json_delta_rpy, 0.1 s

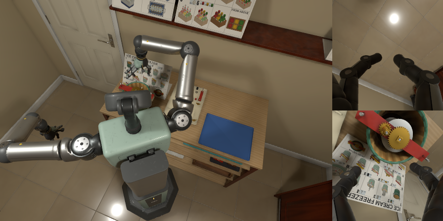R 557 -151 369, 3 9 -100, 4 99 9, 83, tips 0 -56 146, 23 101 131, 0 45 147, -23 98 133. L 420 545 52, 1 1 -100, -99 15 -1, 19, tips 0 19 145, 23 -102 129, 0 -17 147, -23 -103 129. Base. Camera -336 11 1327, 49 -20 -85, -34 -94 3

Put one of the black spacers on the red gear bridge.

{"right": {"position": {"x": -3.9, "y": -20.5, "z": -11.5}, "rotation": {"roll": -0.2, "pitch": -0.3, "yaw": -1.5}, "grip": 0.52, "thumb": {"thumb_x": 0.0, "thumb_y": 2.7, "thumb_z": 0.5}, "middle": {"middle_x": 0.0, "middle_y": -3.0, "middle_z": 0.0}}}
